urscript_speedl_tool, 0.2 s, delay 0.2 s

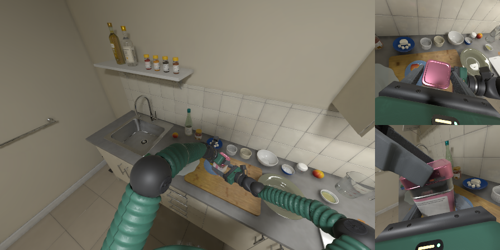R 202 727 490, -58 31 75, 79 0 61, 74. L 210 632 475, 56 74 37, 60 -5 -80, 81. Base. Head 8 38. Camera 887, 0 62 79, 100 0 0

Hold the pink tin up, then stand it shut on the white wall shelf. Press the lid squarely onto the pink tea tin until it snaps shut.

speedl(in_tool([0.000, 0.000, 0.000, 0.00, 0.00, 0.00]), a=5) # right
rq_move(108) # right
speedl(in_tool([-0.005, -0.001, 0.001, 0.03, -0.02, 0.02]), a=5) # left
rq_move(90) # left
set_base([0.000, 0.000, 0.00])
set_head([0.00, 0.00])
